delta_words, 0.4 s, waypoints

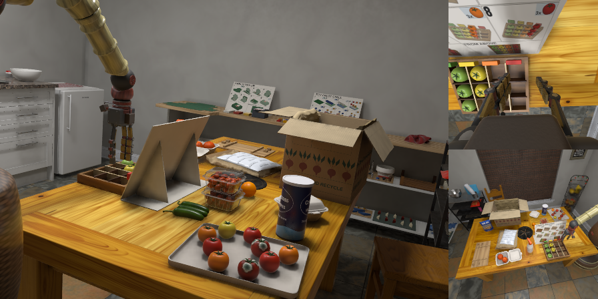R -337 387 1407, 0 100 0, -42 0 -91, 62. Base. Camera 1302, 2 22 97, 99 -11 0

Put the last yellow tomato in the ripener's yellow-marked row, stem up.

R right 6 up 16 near 151 tipnear 1 B500500500
